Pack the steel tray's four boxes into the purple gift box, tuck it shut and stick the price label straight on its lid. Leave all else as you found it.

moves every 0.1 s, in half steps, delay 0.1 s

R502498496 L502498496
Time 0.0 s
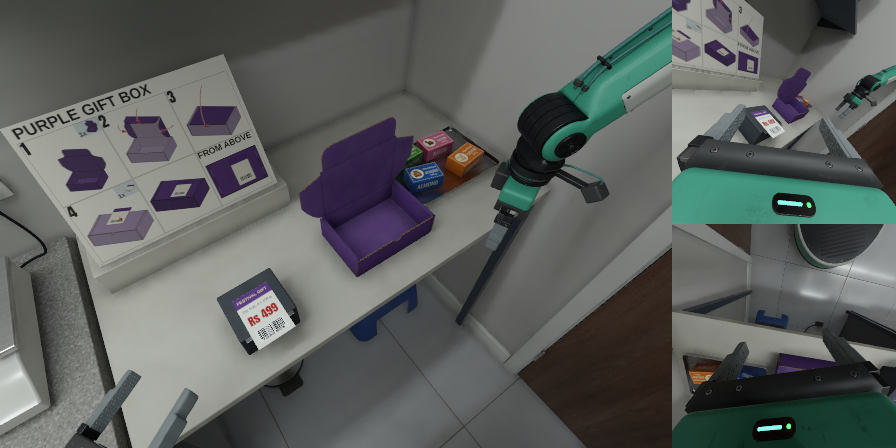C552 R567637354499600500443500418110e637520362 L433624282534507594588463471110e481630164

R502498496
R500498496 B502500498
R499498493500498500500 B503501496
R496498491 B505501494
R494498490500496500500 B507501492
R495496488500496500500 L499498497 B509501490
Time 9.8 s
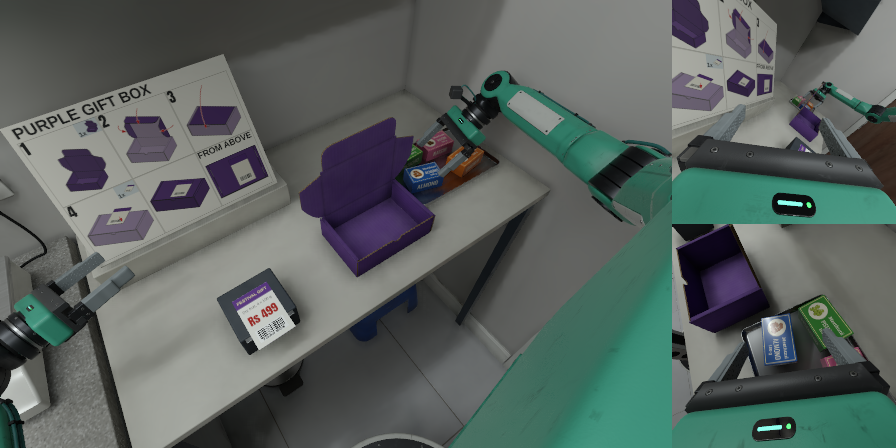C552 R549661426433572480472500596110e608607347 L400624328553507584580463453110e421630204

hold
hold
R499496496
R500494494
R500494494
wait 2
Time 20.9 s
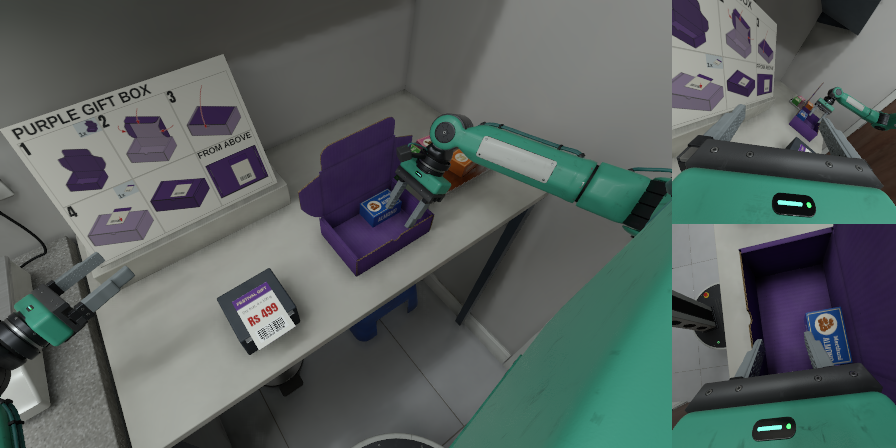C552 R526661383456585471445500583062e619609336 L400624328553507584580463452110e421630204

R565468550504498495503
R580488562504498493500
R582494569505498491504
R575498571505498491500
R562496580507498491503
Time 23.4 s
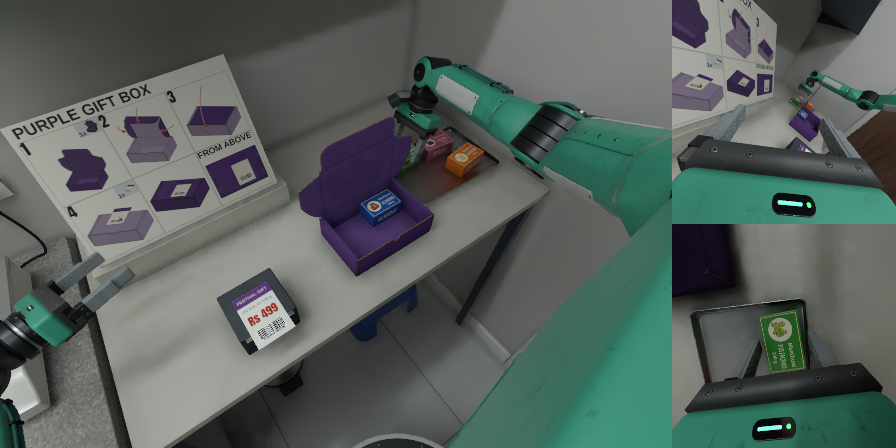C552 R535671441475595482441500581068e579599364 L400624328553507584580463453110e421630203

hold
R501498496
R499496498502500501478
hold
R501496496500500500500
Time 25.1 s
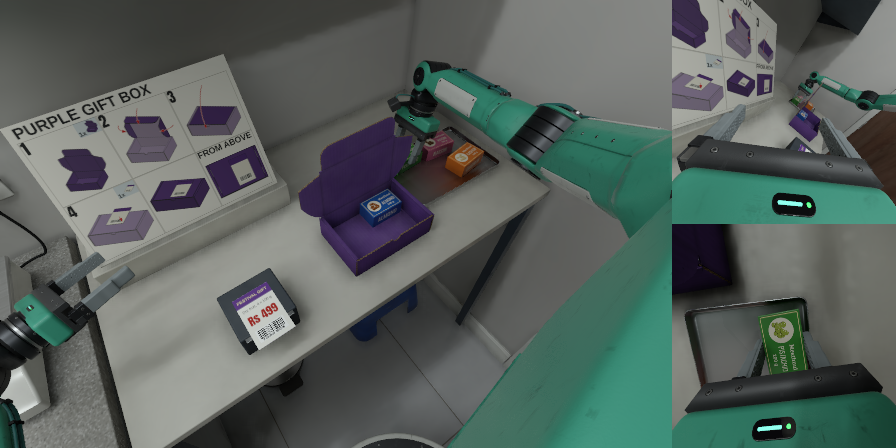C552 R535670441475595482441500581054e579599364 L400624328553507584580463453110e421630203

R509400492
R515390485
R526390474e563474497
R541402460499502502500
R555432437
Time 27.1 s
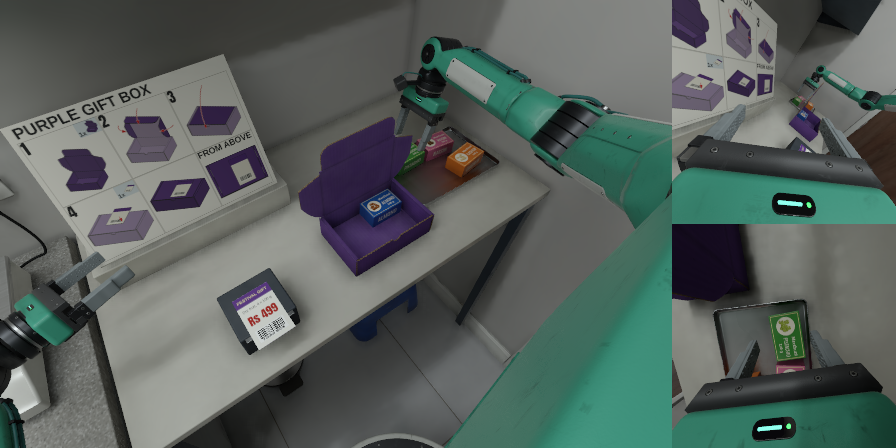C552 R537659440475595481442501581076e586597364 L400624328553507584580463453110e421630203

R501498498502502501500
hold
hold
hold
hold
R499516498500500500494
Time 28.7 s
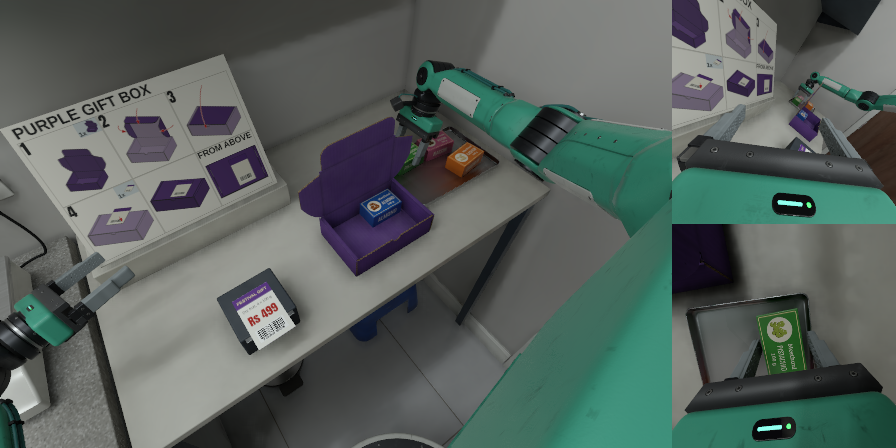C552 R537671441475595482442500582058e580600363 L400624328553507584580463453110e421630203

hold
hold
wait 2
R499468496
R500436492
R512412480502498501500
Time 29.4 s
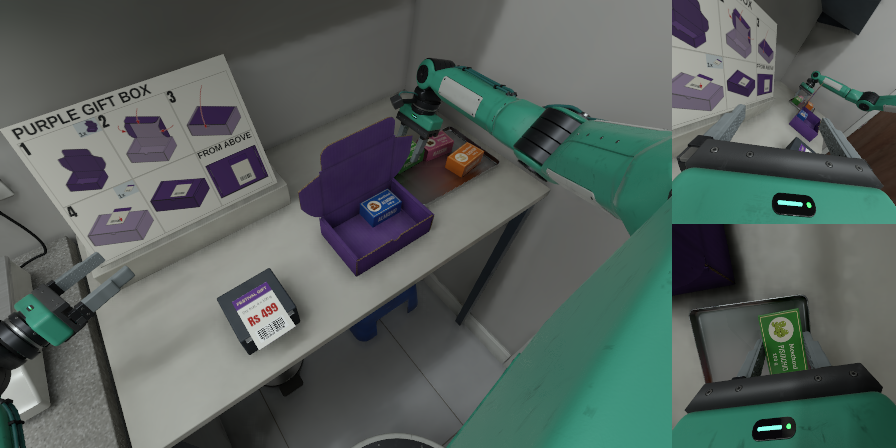C552 R536666441475595483443499582054e584599363 L400624328553507584580463453110e421630203

R524414465506500502500
R543436444511500505500e615494462
R557462425515500506500e636490445
R561478418515500506500e637472441
R556482420513502506500e622458445
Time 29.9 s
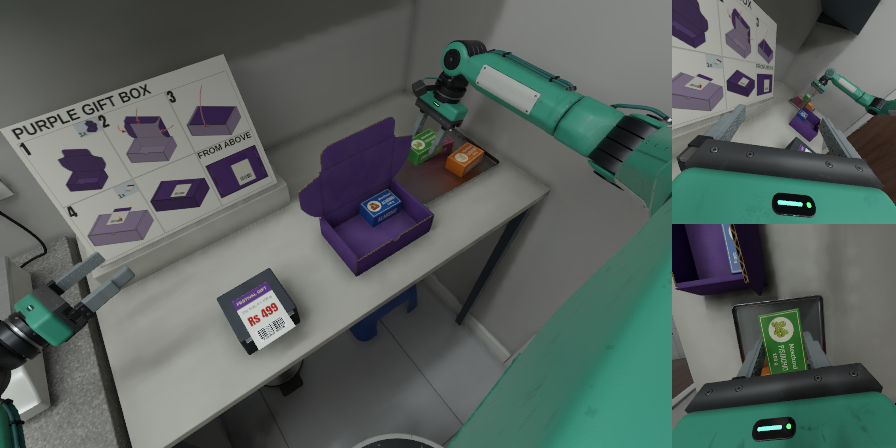C552 R547652426472596493443489581054e615596352 L400623328554507584580463452110e421630203

R549482422513502506500
R537484421511500505500e589462442
R526484416511500505500e569490434
R502488411e545514438
R474492403e525518455
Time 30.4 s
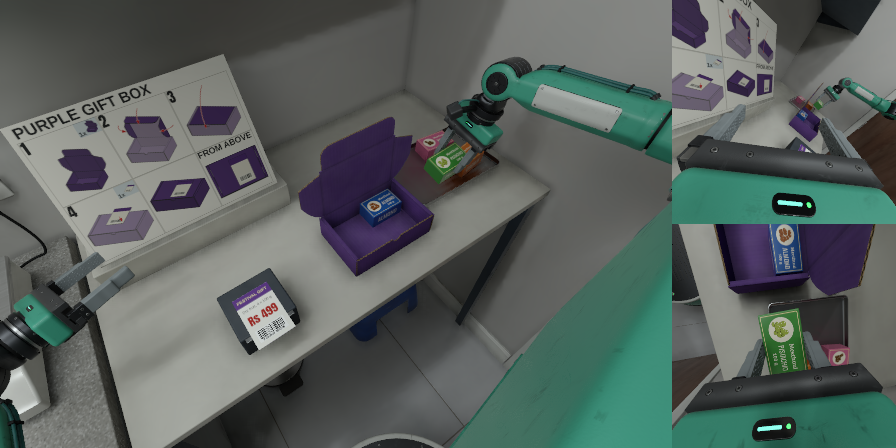C552 R555649406468595503444478580054e636590336 L400624328553507584580463452110e421630204

R437496413496500499500e496516491
R413502427492502498500
R400506442488502497500
R396508449487500496500
R394506449487500496500
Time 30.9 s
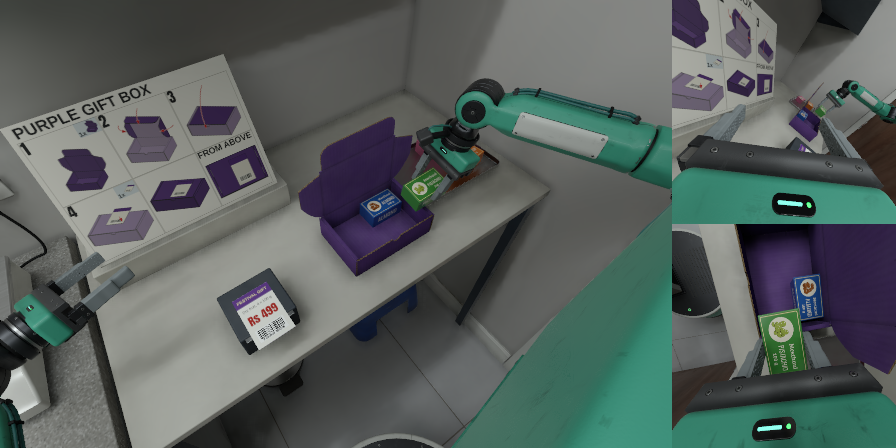C552 R534650388471596496444486582054e628597339 L400624328553507584580463453110e421630204

R394504449487500496500
R396506450486500498500
R396506450486502498500
R410506458490502497500
R431502466492500498500
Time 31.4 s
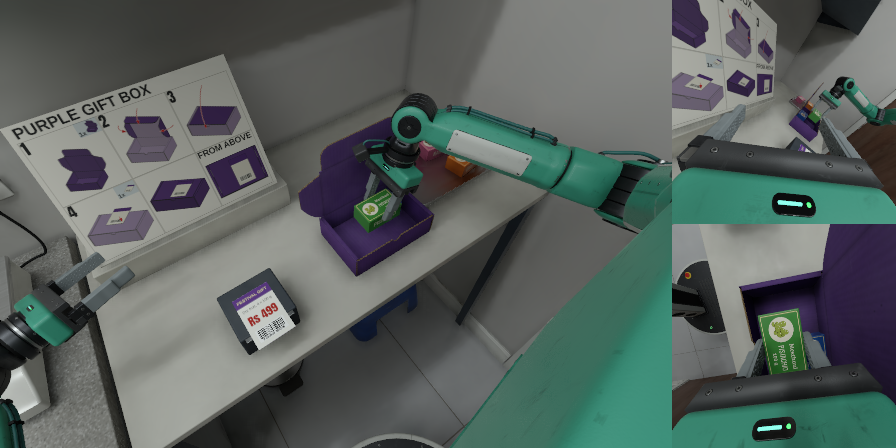C552 R507653376474595485445498583054e605612344 L400624328553507584580463453110e421630204

R462500479
R486498490498500499500
hold
hold
hold
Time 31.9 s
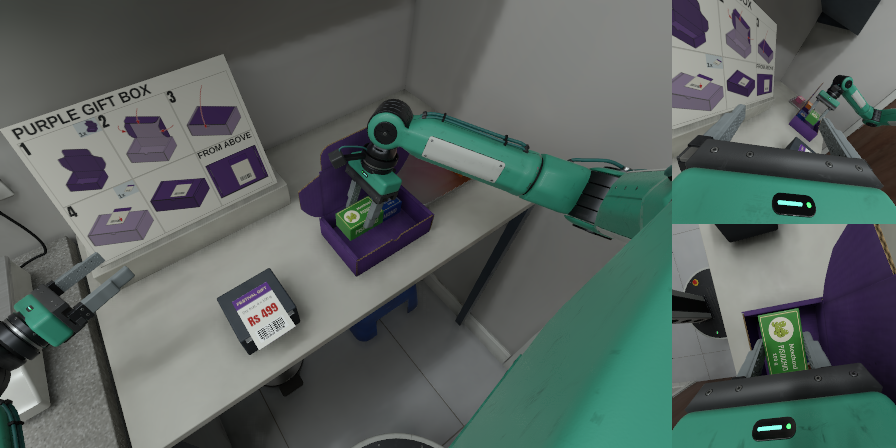C552 R502653374475595483445500583054e600614345 L400624328553507584580463453110e421630203

hold
R501498498
R502498501
hold
R501498498
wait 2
R501518498
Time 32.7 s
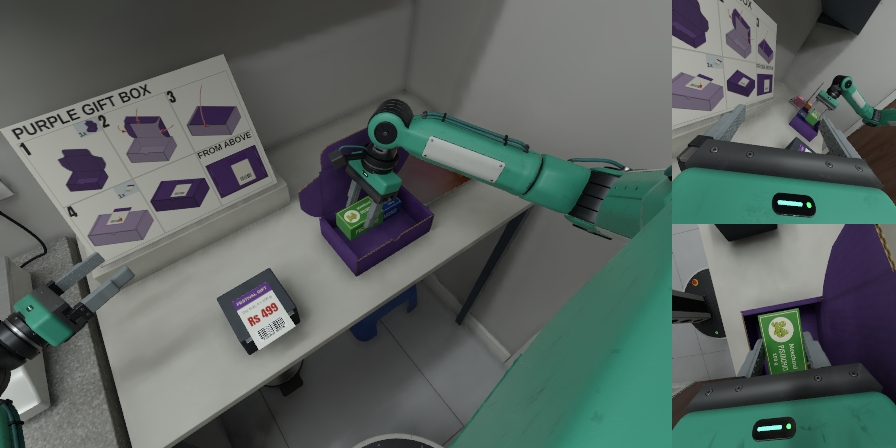C552 R502653374475595483445500583054e600614345 L400624328553507584580463453110e421630204

R503540497
R503554497 L501498498
R502552499
R501548498
R501546498
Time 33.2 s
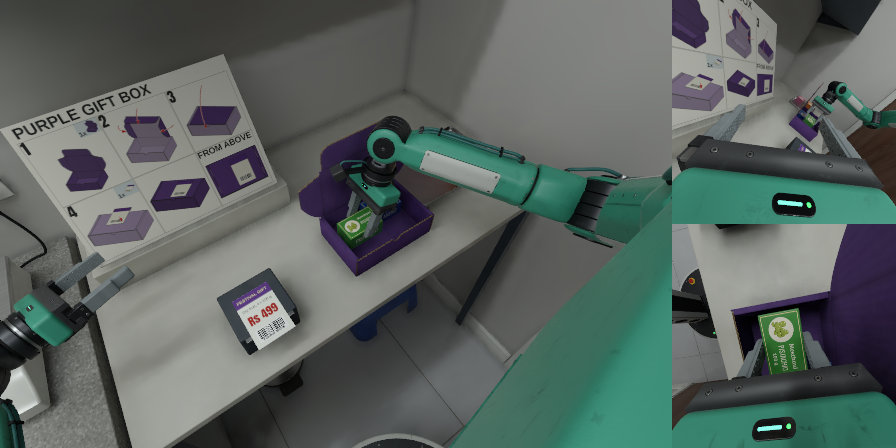C552 R502664374475595483445500583054e600617341 L400624328553507584580463453110e421630204

R502538499
R504528499
R504514499
R502504499
hold
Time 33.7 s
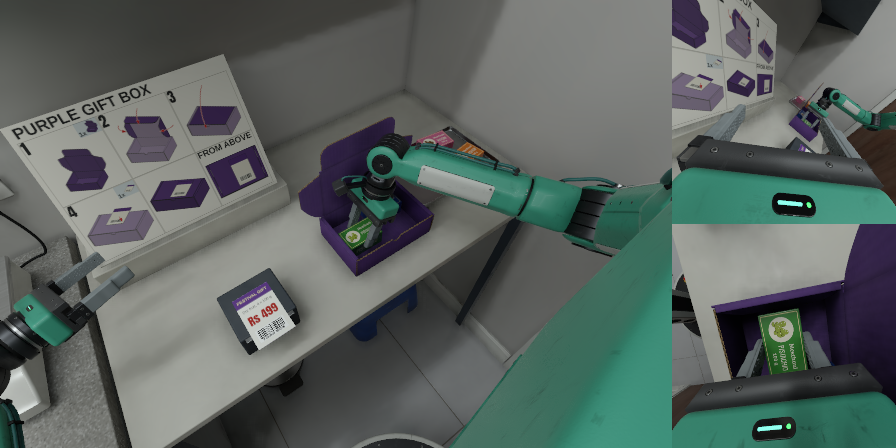C552 R503672374474595483445500583054e599619340 L400623328553507584580463452110e421630204

hold
R501498498
hold
hold
hold
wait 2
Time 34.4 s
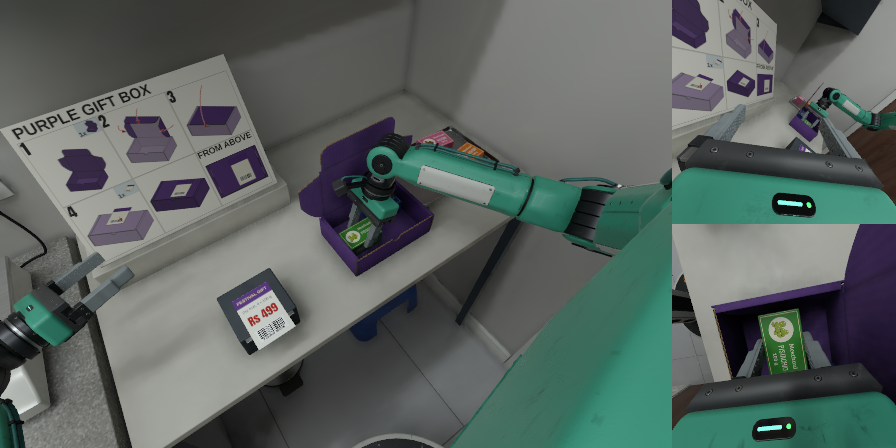C552 R503672374475595483445500583054e599619340 L400624328553507584580463452110e421630204

hold
hold
R501498498500500500510
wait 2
R501482498
R502456499
R510444488
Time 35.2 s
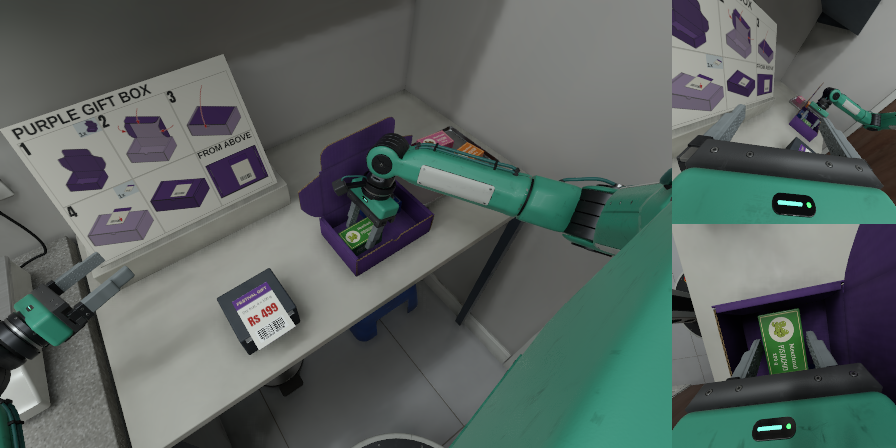C552 R503670374475595483445500583064e600618341 L400624328553507584580463453110e421630204

R519452470500500500460
R524470461500500500460
R525484463500500500460
R518496474500500500469
R508500486
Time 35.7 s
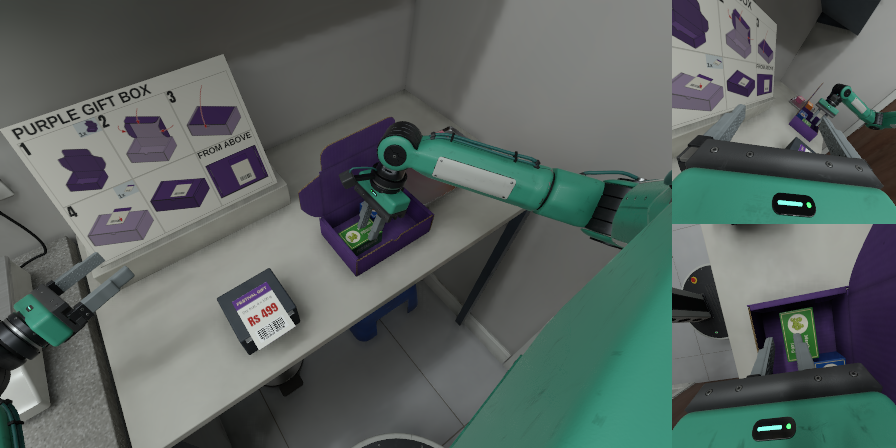C552 R507661367474595483445500583010e607615339 L400623328553507584580463452110e421630204

hold
R499498498498500499494
R501498498
hold
R504512495
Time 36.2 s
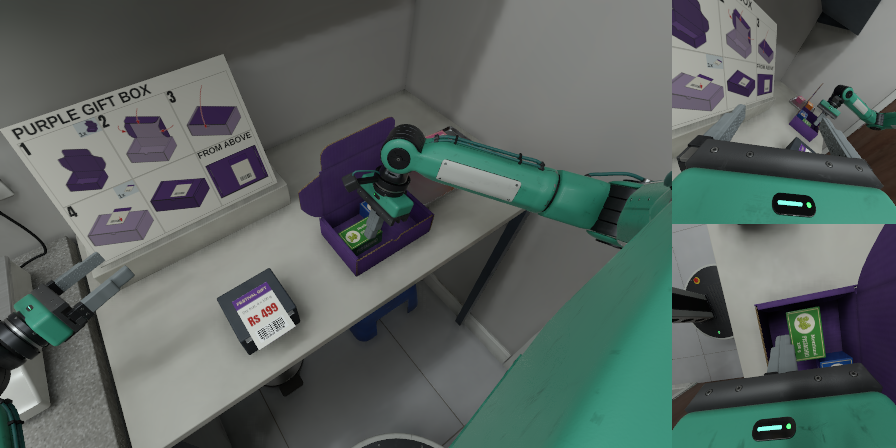C552 R508661367475595483445501583000e607615339 L400624328553507584580463452110e421630204

R505536491
R505550491
R501550496
R497536503
R493516510502500501530
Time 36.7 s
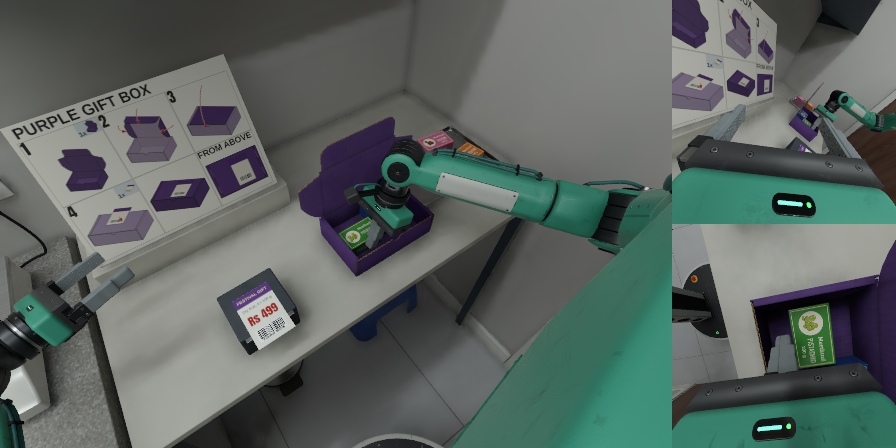C552 R508671366475595482445501583000e607618336 L400624328553507584580463453110e421630204

R489500516
R487496517502500501540
R490498514500500500538
hold
hold
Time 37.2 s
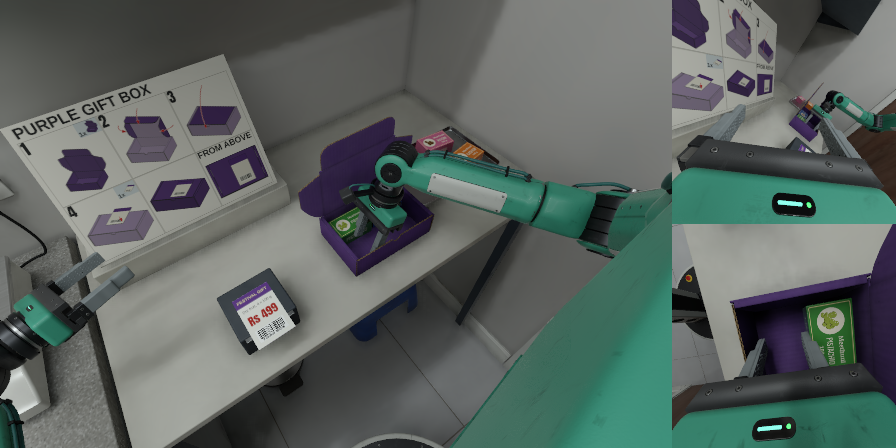C552 R506672370474595483445500583059e603619337 L400624328553507584580463453110e421630204

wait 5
R503500497
hold
hold
hold
R501480498500500500494
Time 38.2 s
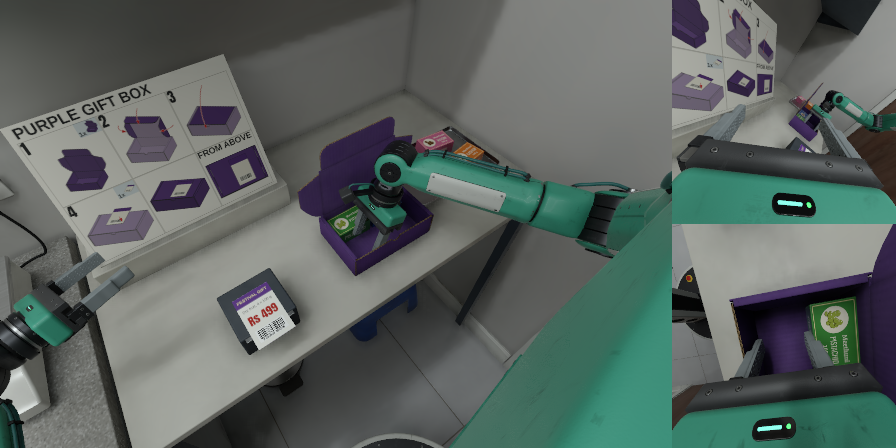C552 R506673370474595483445500583059e604619337 L400624328553507584580463452110e421630204

R500458500
R503434503502500501506
R514424508502500499509
R545436525506498493500
R573460544510496488500
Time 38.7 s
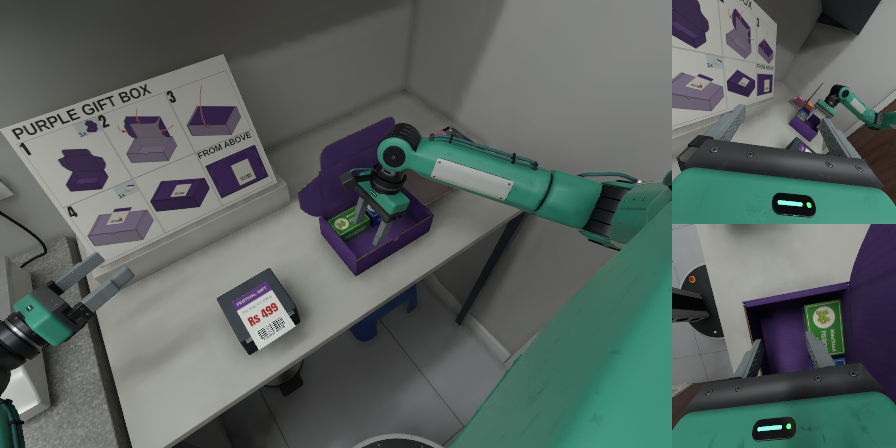C552 R508659371475596484445499583062e607613341 L400624328553507584580463452110e421630204

R590478555511496484500
R596484558511496484505
R595486560513496485500e547442518
R593488562513494483500
R589490567513494483500
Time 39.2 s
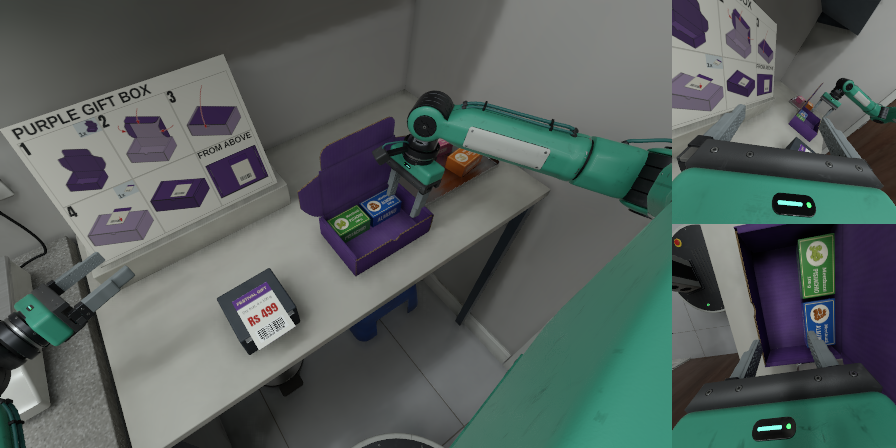C552 R531654387489599494441498581067e620599345 L400624328553507584580463452110e421630204

R588494569513496483504
R585498574513496483500
R581500579513496483500
R575506580513496483500
R572508583513494483503
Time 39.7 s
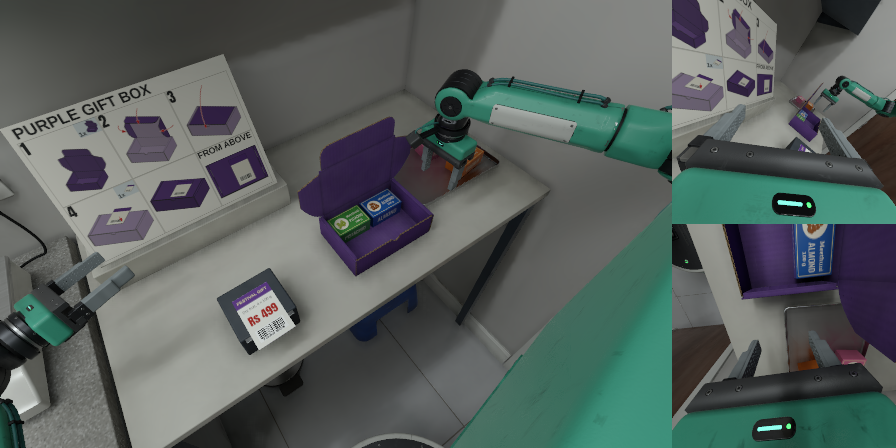C552 R553654406504600504438499578071e625589348 L400624328553507584580463453110e421630204

R567512586513494483500
R564514589513496483500
R560514588513496485500
R559514585513496485500
R549512570512496487500
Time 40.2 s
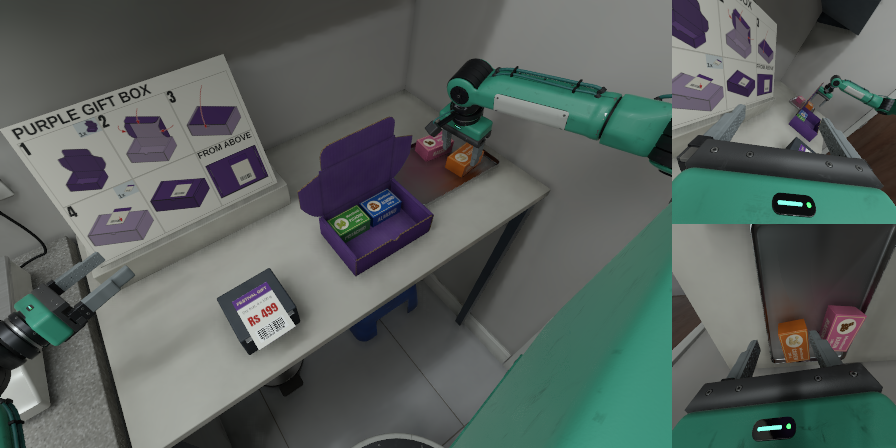C552 R571658430517597515434500576074e621590351 L400624328553507584580463453110e421630204

R536508550509496490503
R518502526
R505498505
R499496498502500499500
hold
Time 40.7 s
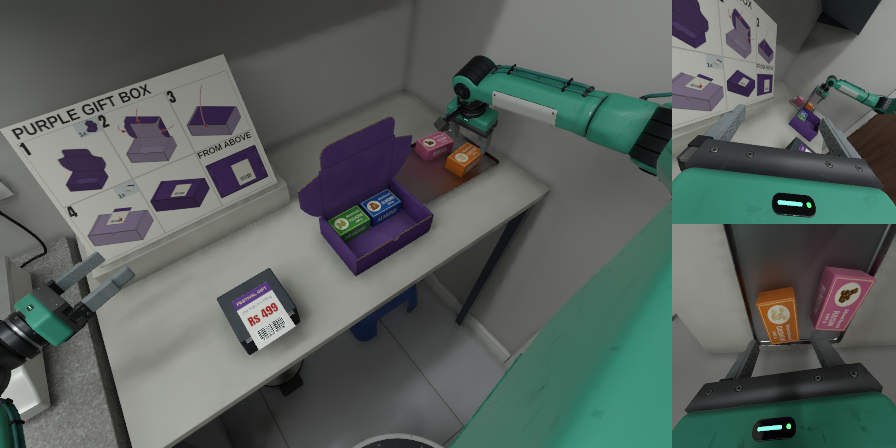C552 R577660439523595520433500574077e618591353 L400624328553507584580463453110e421630204

hold
R501498496
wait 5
R499496498
hold
hold
R499496496
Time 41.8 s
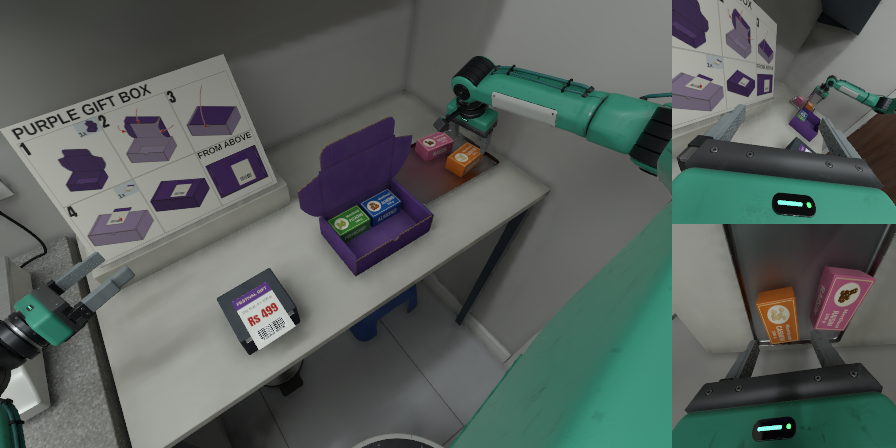C552 R577660439523595521433500574077e618591353 L400624328553507584580463453110e421630204

hold
R501500496500500500493
R501514496
R501530496502502501491
R501538496
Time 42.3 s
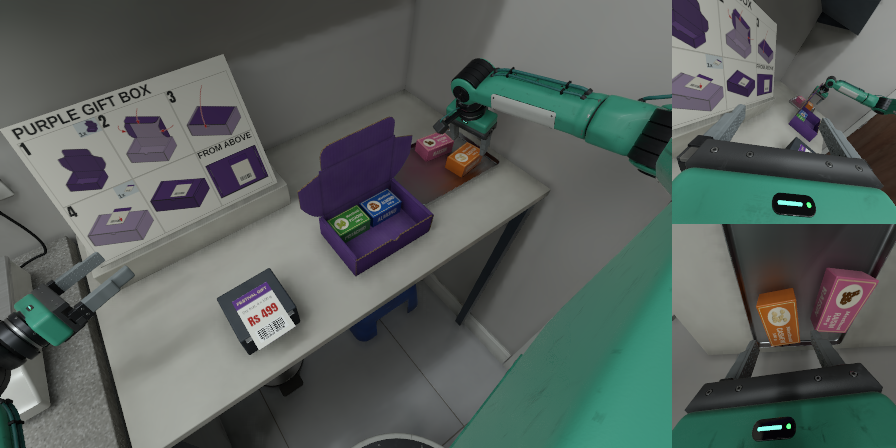C552 R577663439523595520433500575077e617592352 L400624328553507584580463453110e421630204

R501536498
R501532496500500500500e485512502
R501526498
R501514496
hold
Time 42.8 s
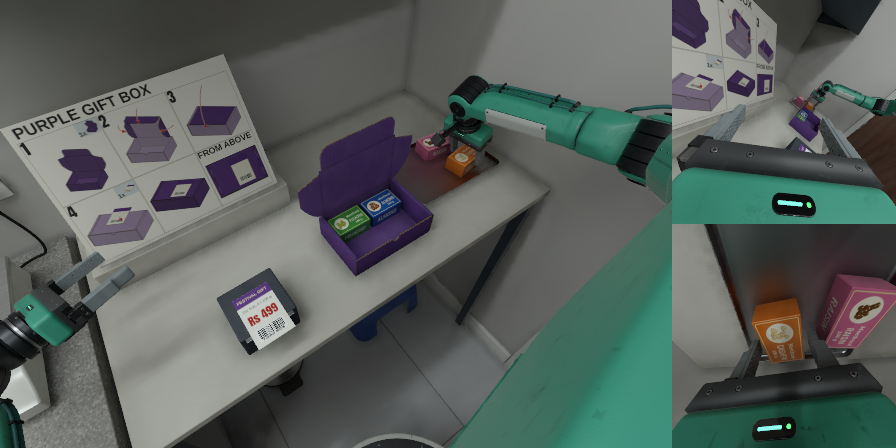C552 R577671439523595520434500575068e615595352 L400624328553507584580463453110e421630204

hold
R501496498500500500478
hold
R499498498
hold
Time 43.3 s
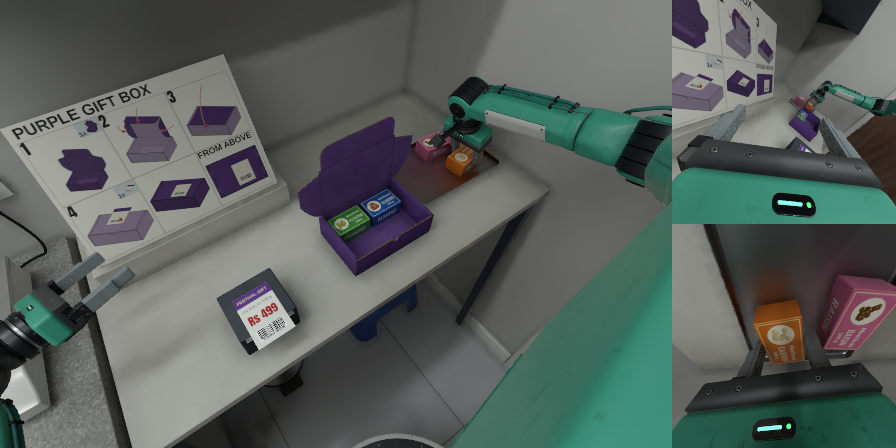C552 R577671439523595520434500575054e615595352 L400624328553507584580463453110e421630204

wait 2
R501468496
R499438496
R492414483
R479414465500502500500
R462436437500504500500
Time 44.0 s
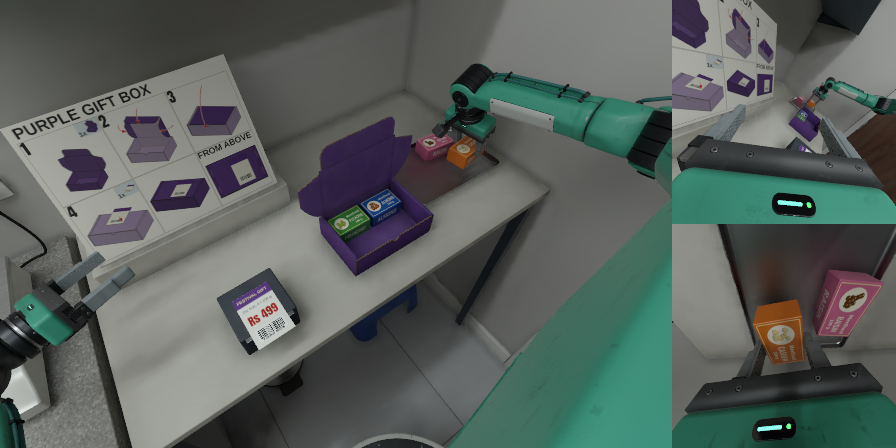C552 R576659437523595521434500575054e620589352 L400624328553507584580463452110e421630204

R445464416500506500500
R436480405500506500500
R436482405500506500500e502506494
R436484403
R438484403498506499500
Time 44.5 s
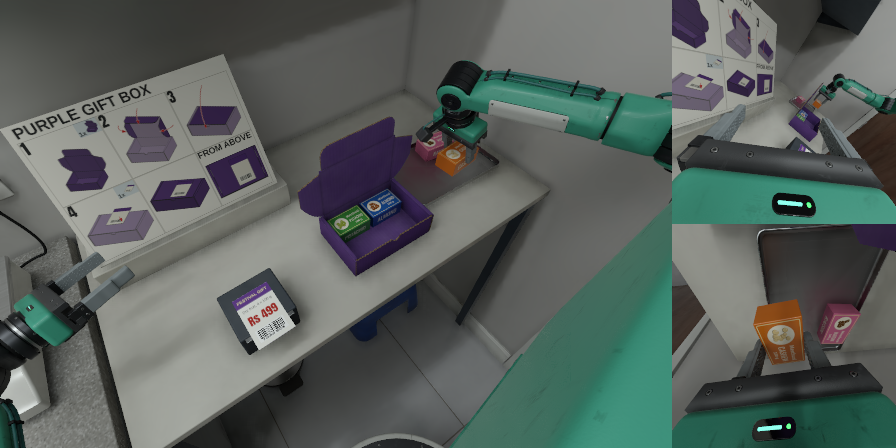C552 R561651416524595520437499578054e624588350 L400624328553507584580463452110e421630204

R437484401498506499500
R435482400500506500500
R434482402500506500500
R433486408500506500500
R421504426500506500500
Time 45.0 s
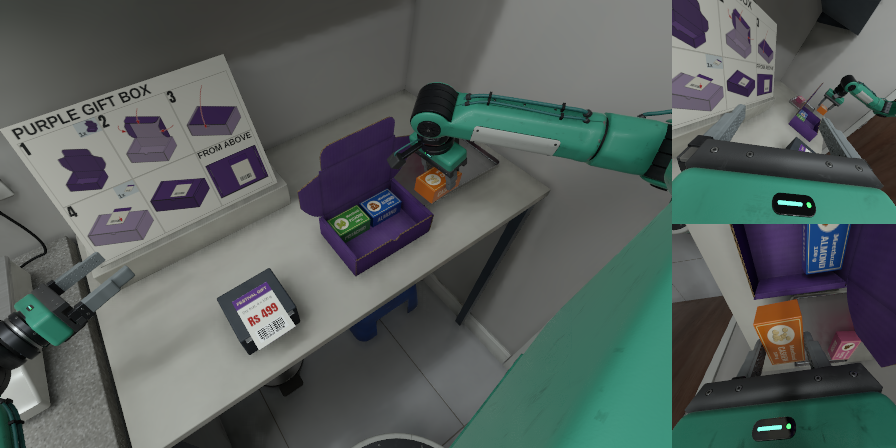C552 R545647391525595519441500581054e618598348 L400624328553507584580463452110e421630204

R414520451500506500500e424552512
R422528476e427530521
R441526496500504500500e443518517
R469516499
hold
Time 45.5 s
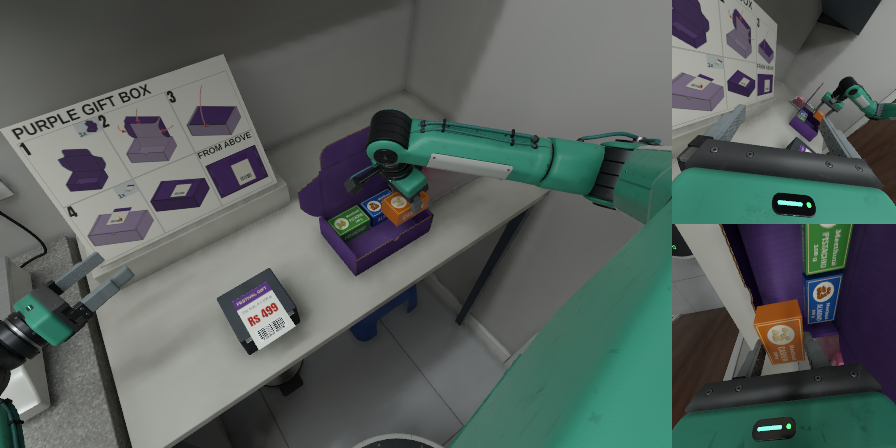C552 R526653383526595517445500583054e602606351 L400624328553507584580463453110e421630204

hold
hold
hold
hold
R500498500
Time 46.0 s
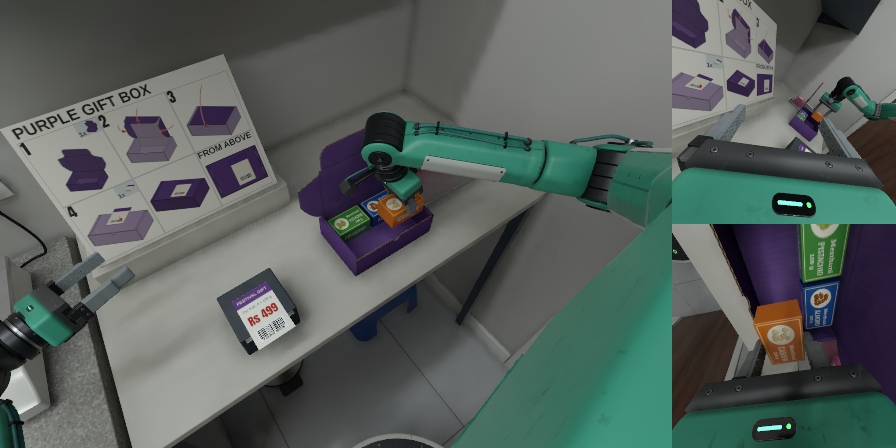C552 R526653383526595517445500583054e603606351 L400624328553507584580463453110e421630204

hold
R501498498
R501498498
hold
hold
R499518498
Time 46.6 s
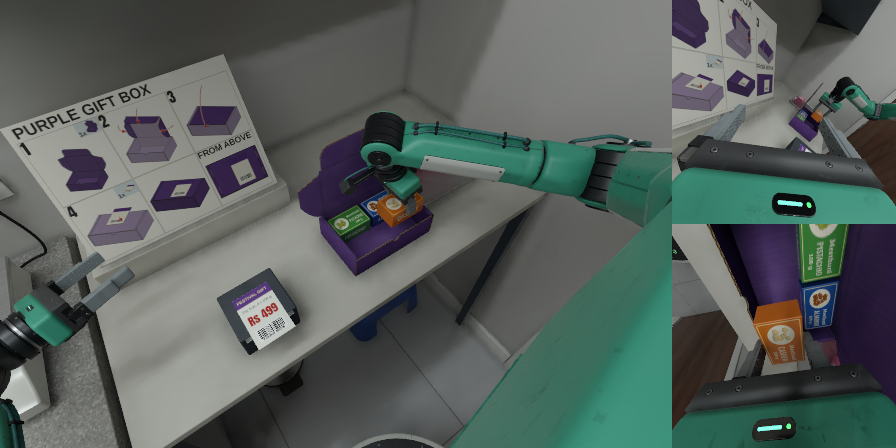C552 R526654383526595517445500583054e602606351 L400624328553507584580463453110e421630204

R499538498
R499550496
R501548496
R501538496
R501528498
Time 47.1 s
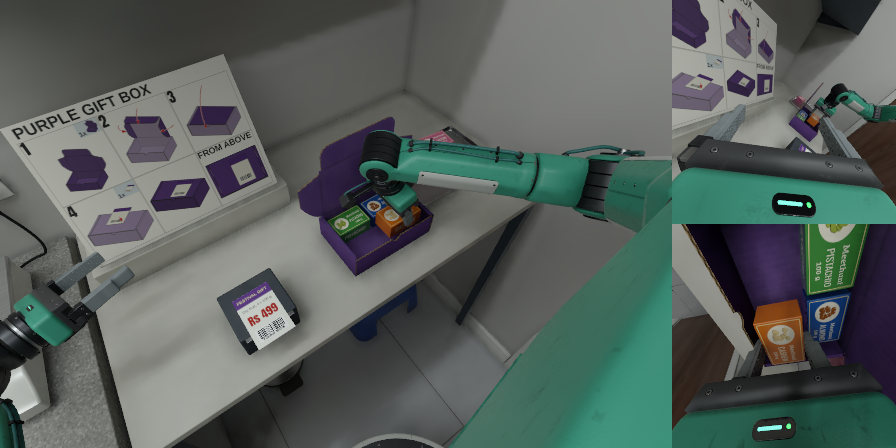C552 R526665383526595517445500583054e602610348 L400624328553507584580463453110e421630204

R499522498
R501520498
R501520498
R501518498
R501510496
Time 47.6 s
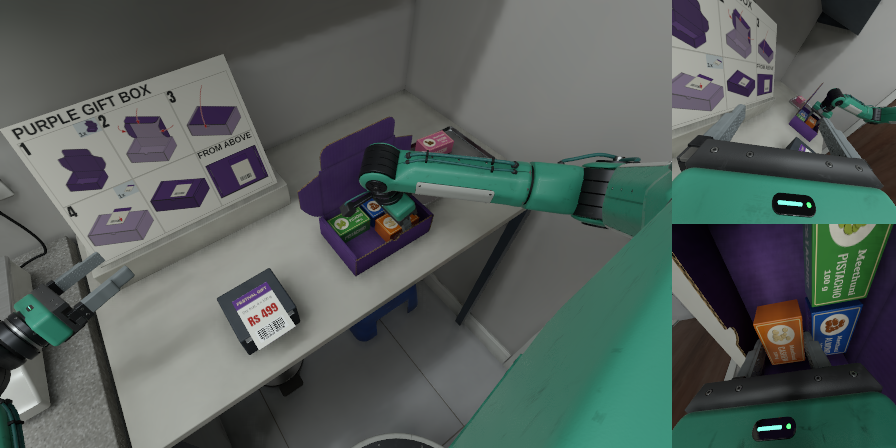C552 R526671383526595517445500583054e601612347 L400624328553507584580463453110e421630204

hold
hold
R501500498500500500510
R501500498500500500504
R501496498
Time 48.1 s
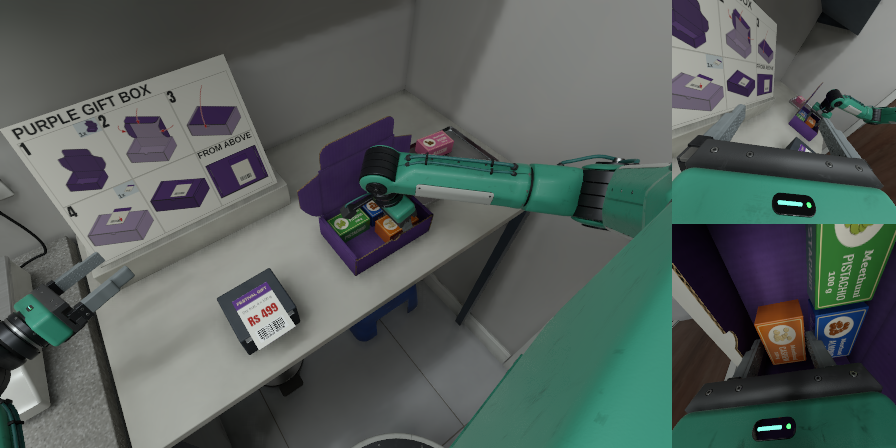C552 R526672383526595517445500583059e601612346 L400624328553507584580463452110e421630204

R501476498
R502448501e504482516
R510424507499502502500e512472522
R523416515499502502504e523464521
R547432532496502505500e541454516
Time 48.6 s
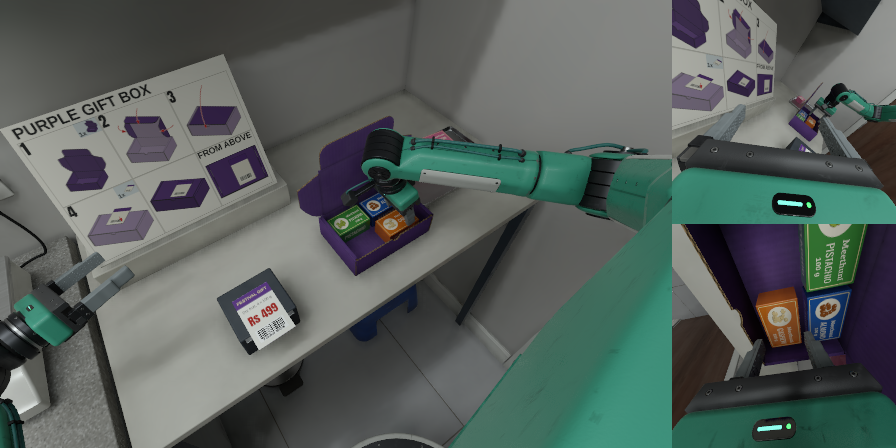C552 R528659385525595517446500584063e604606350 L400624328553507584580463452110e421630204

R569454551496504507500
R584466561495506509500
R584468563495504509506
R578472568495504509500
R570478574493504509500
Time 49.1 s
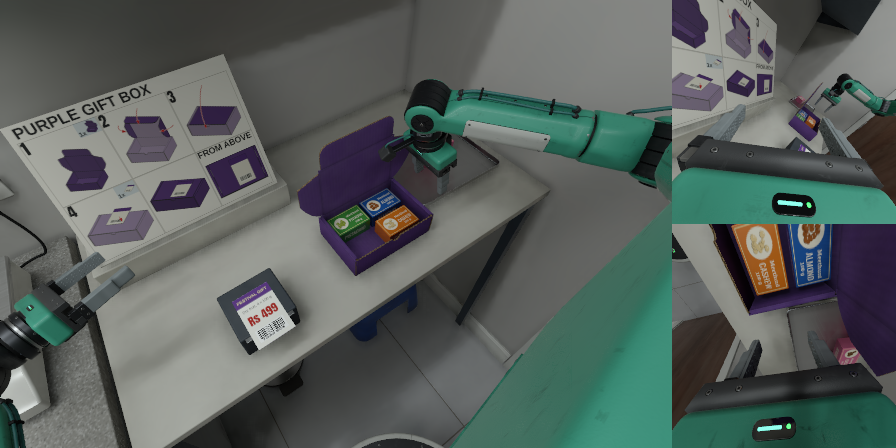C552 R547649401518598512448499586068e620591351 L400623328553507584580463452110e421630204

R562486582493504510500
R549496589495504511504
R535510595495506511500
R523518600495506509500
R509528600495504509500
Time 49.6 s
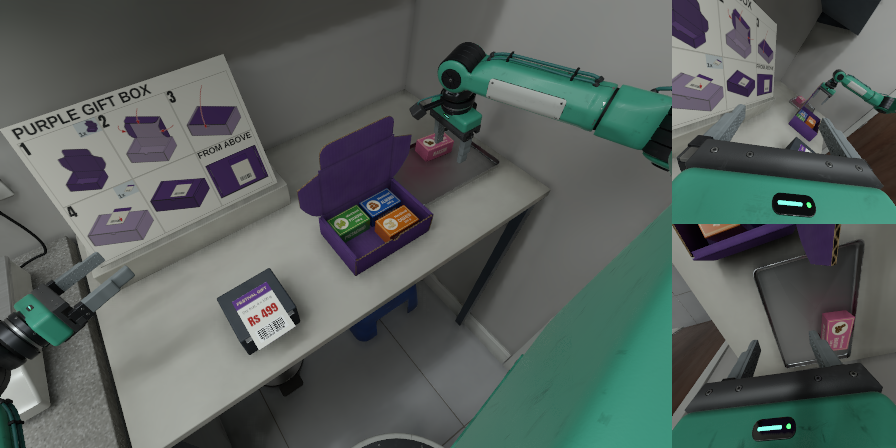C552 R559650425509599505453500588072e618589353 L400623328553507584580463453110e421630204

R501532600497504510503
R495534598497504510500
R493534596498504508500
R493528577498502506500
R494518557499502504500
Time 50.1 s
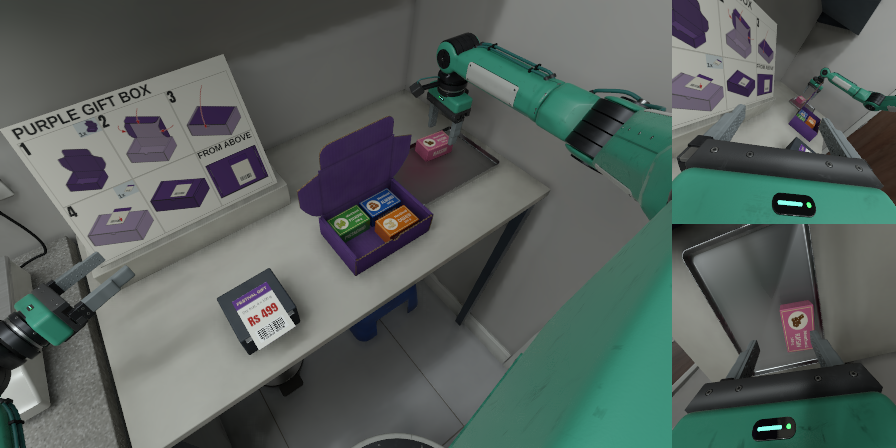C552 R559659450500600500456500590075e594594363 L400624328553507584580463453110e421630204

R496506528
hold
hold
hold
R499498498
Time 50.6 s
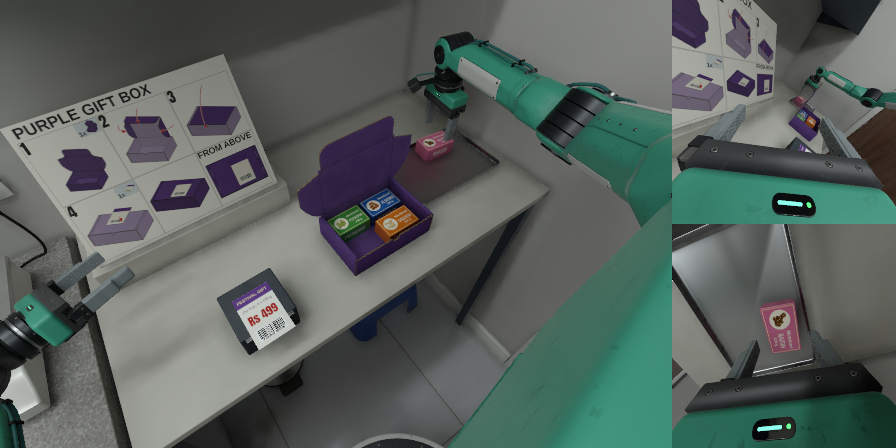C552 R559660454500600500456500590075e588593366 L400623328553507584580463453110e421630203

hold
R497506497500500500494
R498522493
R498534493
R498536493
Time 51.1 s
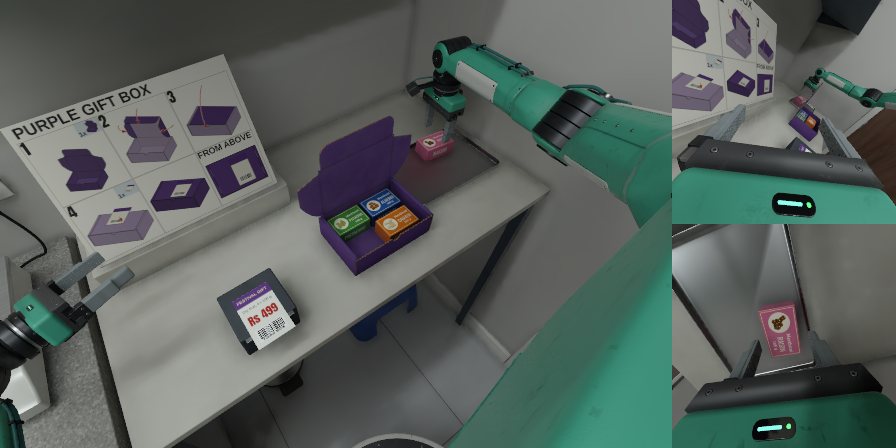C552 R559665454500600500456500590069e586594365 L400624328553507584580463453110e421630204

R497532495
R499528496
R501520496
R501508496
hold
